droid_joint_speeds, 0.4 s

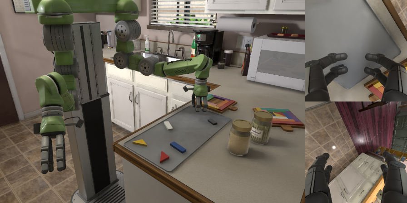R joints 35 -24 56 96 36 -110 27, 468 -463 1090, 51 -35 -79, 72 -32 61, 126, tips 18 -74 147, 18 74 147, -18 74 147, -18 -74 147. L joints 12 -12 83 35 49 -134 -8, 511 290 1014, 0 1 -100, -70 72 1, 38, tips 18 27 130, 18 -27 130, -18 -27 131, -18 27 131. Torso joints 815. Base. Camera 1007 -638 1517, -61 68 -41, 75 66 0

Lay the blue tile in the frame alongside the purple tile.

[0.00, 0.00, 0.00, 0.00, 0.00, 0.00, 0.00, 0.00, 0.000, 0.000, 0.000, 0.000, 0.000, 0.000, 0.000, 0.000, 0.000, 0.000, 0.000, 0.000, -0.50, 0.23, -0.15, -0.10, -0.02, 0.04, -0.22, 0.70, 0.000, 0.000, 0.000, 0.000, 0.000, 0.000, 0.000, 0.000, 0.000, 0.000, 0.000, 0.000, 0.000, 0.000, 0.000, 0.000]
